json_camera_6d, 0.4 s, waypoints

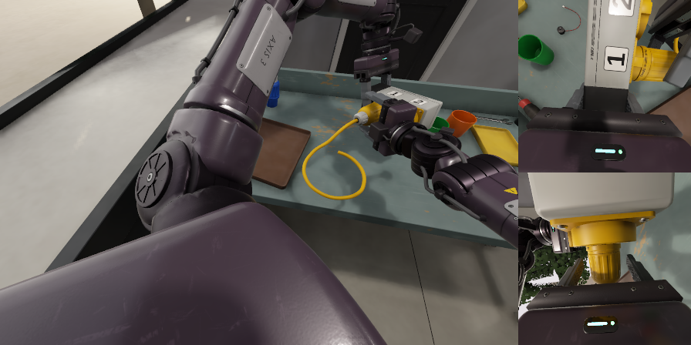R 279 -153 555, -18 -59 79, 12 78 62, 80. L 330 -201 611, 23 87 44, -88 38 -29, 60. Camera 503, 0 -62 -78
{"right": {"position": [0.279, -0.153, 0.555], "rotation": [0.976, -0.208, 0.065, 0.125, 0.778, 0.615], "gripper": 0.080}, "left": {"position": [0.330, -0.201, 0.611], "rotation": [0.422, 0.313, -0.851, -0.877, 0.381, -0.295], "gripper": 0.060}}

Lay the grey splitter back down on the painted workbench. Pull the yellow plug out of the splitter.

{"right": {"position": [0.279, -0.153, 0.554], "rotation": [0.976, -0.208, 0.065, 0.124, 0.775, 0.620], "gripper": 0.024}, "left": {"position": [0.329, -0.202, 0.609], "rotation": [0.421, 0.301, -0.855, -0.877, 0.377, -0.299], "gripper": 0.050}}
